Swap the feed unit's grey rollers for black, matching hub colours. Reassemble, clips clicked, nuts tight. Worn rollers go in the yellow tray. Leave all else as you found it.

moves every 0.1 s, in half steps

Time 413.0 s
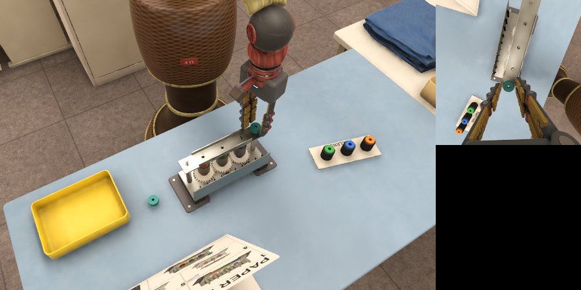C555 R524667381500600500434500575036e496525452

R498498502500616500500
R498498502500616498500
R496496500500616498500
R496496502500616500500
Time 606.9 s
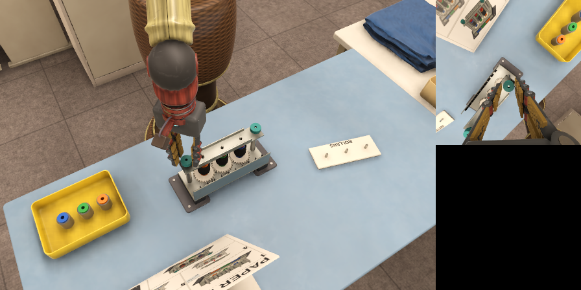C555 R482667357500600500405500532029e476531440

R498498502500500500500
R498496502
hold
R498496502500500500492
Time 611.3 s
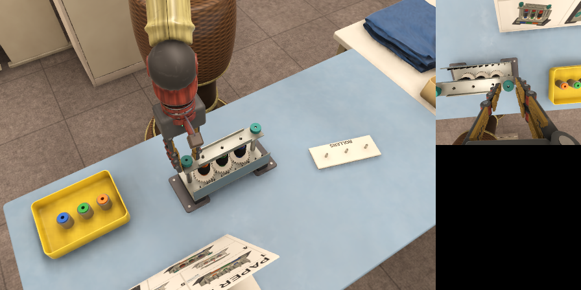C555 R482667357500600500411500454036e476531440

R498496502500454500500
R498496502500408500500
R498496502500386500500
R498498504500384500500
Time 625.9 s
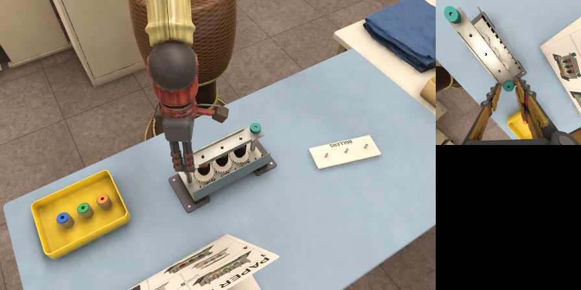C555 R482667357500600500503500400036e476531440

R498496502500388500500
R498496502500388500500
R496498502500388500500
R498496502500386500500
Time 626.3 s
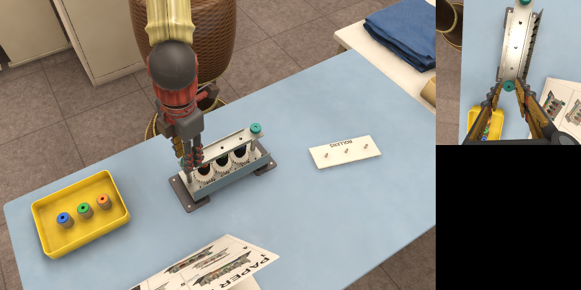C555 R482667357500600500575500434036e476531440

R498496502500386500500
R498496502500388500500
R498498502500388500500
R500498500500388500500
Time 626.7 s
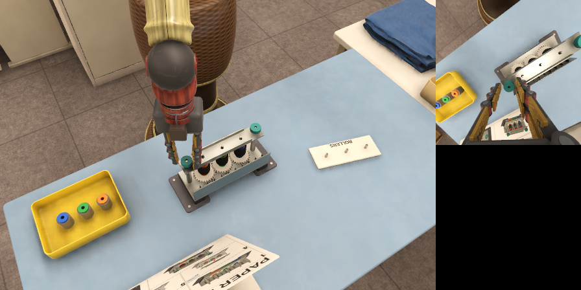C555 R482667357500600500600500509036e475531440

R500496500500386500500
R498496502500386502500
R498496502500388502500
R500496502500388500500
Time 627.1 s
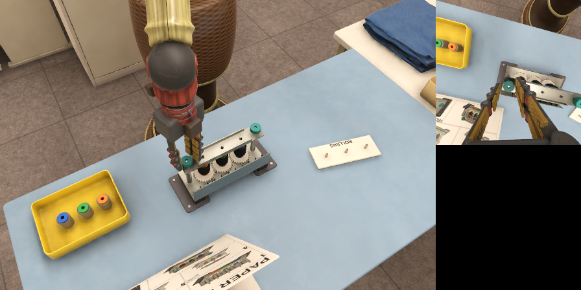C555 R482667357500600500561500579036e476531440

R500496502500386500500
R498498502500386500500
R500498502500388500500
R500496502500388500500
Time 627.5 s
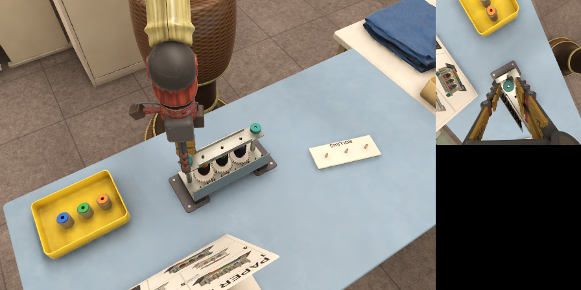C555 R482667357500600500485500599036e476532440

R500496502500394500483
R498496502500428500500
R498498502500466500500
hold
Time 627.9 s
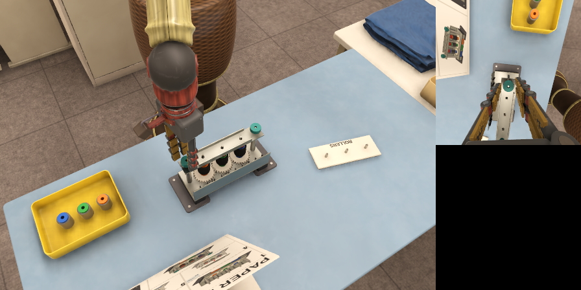C555 R482667357500600500436500577036e476532439

hold
hold
hold
R498496504500498500500
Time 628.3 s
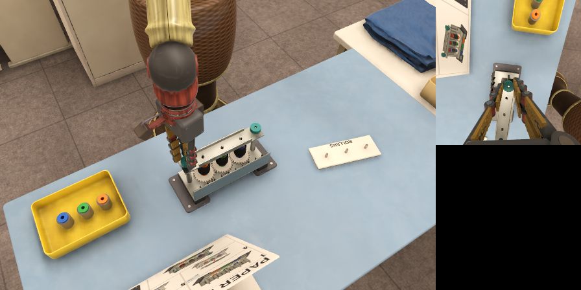C555 R482667357500600500436500577025e476532439

hold
R498496504500500500492
hold
hold
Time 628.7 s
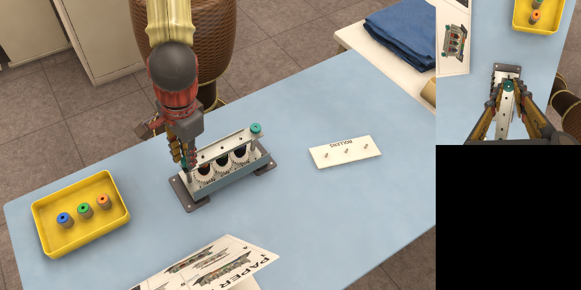C555 R482667357500600500435500576024e476532440

R498496504500546500500
R498496504500592500500
R498496504500614500500
R498496504498614500500
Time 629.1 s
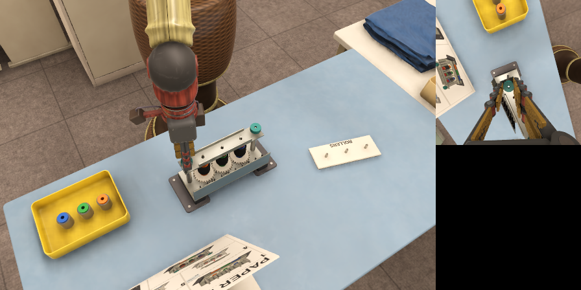C555 R482667357500600500491500600024e476532440

R498496504498616500500
R498496502500616500500
R498496502500616498500
R498496502500614498500
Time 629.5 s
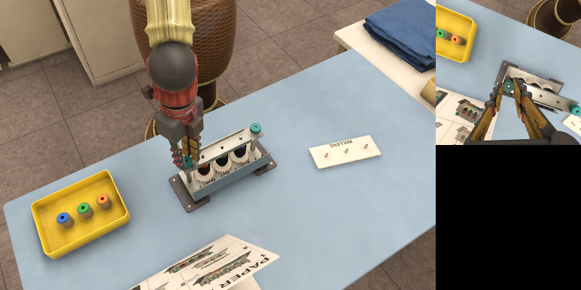C555 R482667357500600500568500574024e476532440

R498496502500614500500
R498496502500614500500
R498496502500614500500
R498496502498614500500
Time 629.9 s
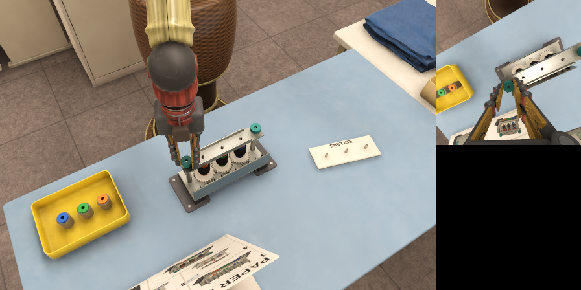C555 R482667357500600501600500501024e476532439

R498496502498614500500
R498496502498614500500
R498496502500614498500
R498496502500614498500
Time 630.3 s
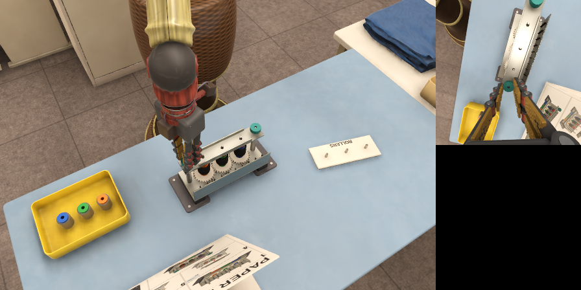C555 R482667357500600501569500427024e476532439

R498496502498614500500
R498496502498616500500
R498496502500616500500
R498496502500616500500
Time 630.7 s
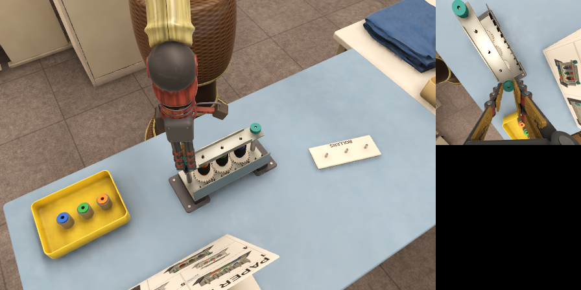C555 R482667357500600501494501400025e476532440

R498496502500616500500
R498496504498616500500
R496496504498616500500
R496496506500608500500
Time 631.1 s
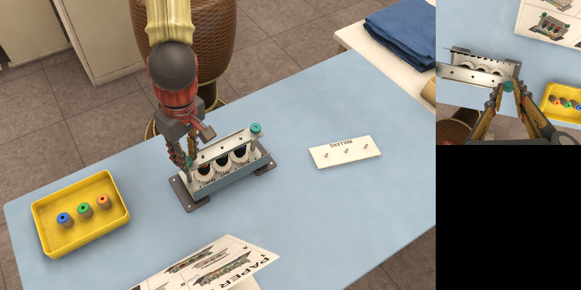C555 R482667357500600499423500436025e476531440

R496496506502572500500
R498496504502532500500
R498496502
hold
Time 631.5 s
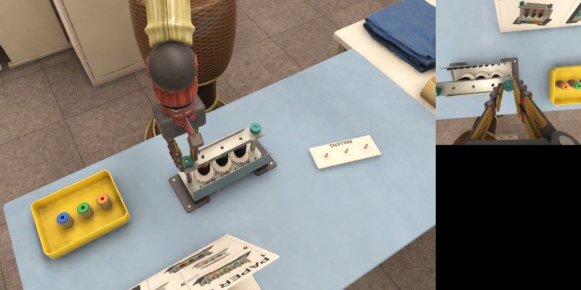C555 R482667357500600501411500454024e476532440

R498496502498502500515
hold
hold
hold
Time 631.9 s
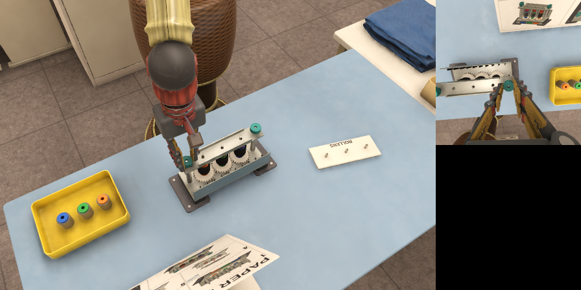C555 R482667357500600500411500454026e476531440

hold
R498496502500500500500
hold
hold
R500494502500500500521
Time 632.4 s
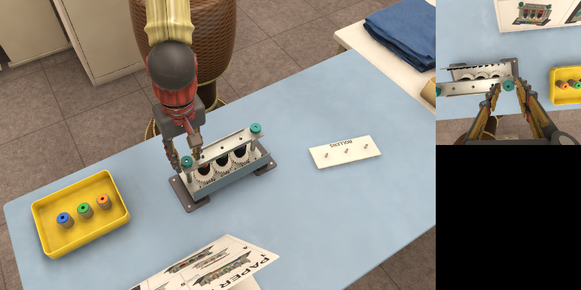C555 R482667357500600500411500454039e476531440

R500480502
R498458504500500500540
R497432512500500500540
R497414526500500500540
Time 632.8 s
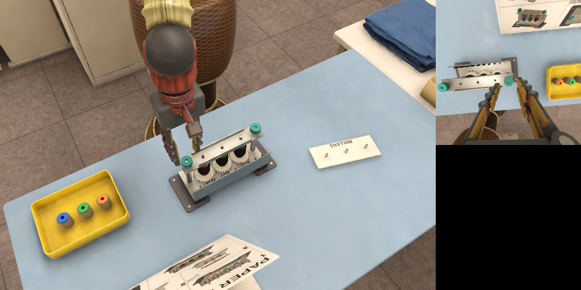C555 R482658358500600500411500454044e475527443

R496414548500500500540
R495424568500500500540
R494442574502500500540
R495454568502500500540
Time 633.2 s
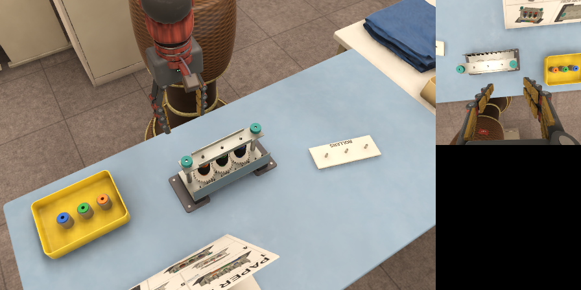C555 R481643372500600499411500455078e475516458

R496470550502500500540
R496478532502500500540
R497490516502500500540
hold
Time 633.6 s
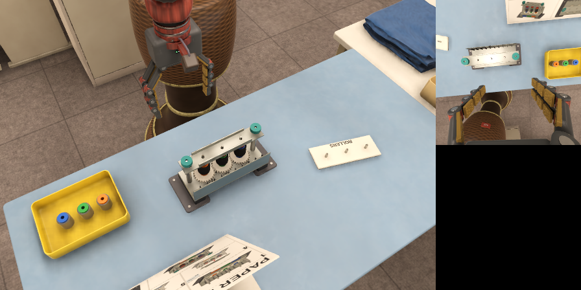C555 R481640377500600499411499455113e474512465

R498498504
hold
hold
hold
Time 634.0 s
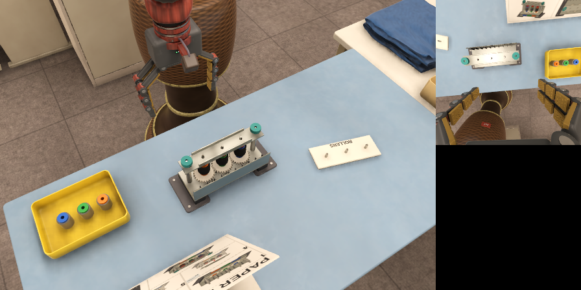C555 R481640377500600500411500455131e474512465

hold
hold
hold
hold
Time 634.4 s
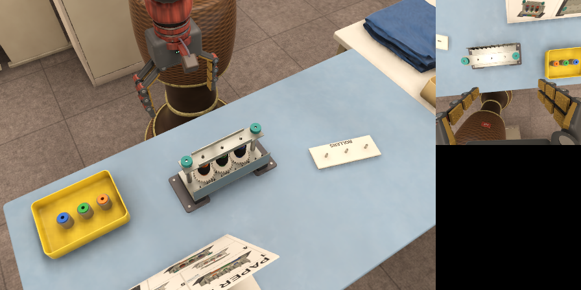C555 R481640377500600500411500455131e474512465

hold
hold
hold
hold
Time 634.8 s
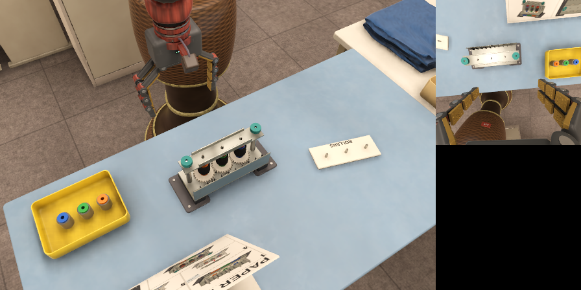C555 R481640377500600500411500455131e474512465

done
